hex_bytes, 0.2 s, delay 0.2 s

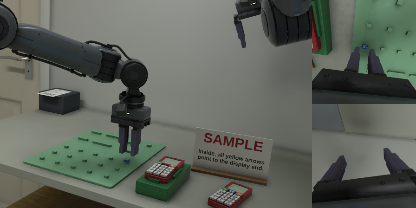R 308 42 1063, 39 91 15, -90 34 28, 94. L -44 361 931, 1 100 0, -91 1 41, 24. Base. Camera 406, 2 24 97, 100 -8 0

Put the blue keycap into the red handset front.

80080080080080080000080180186A7E780D81CBF8800800800
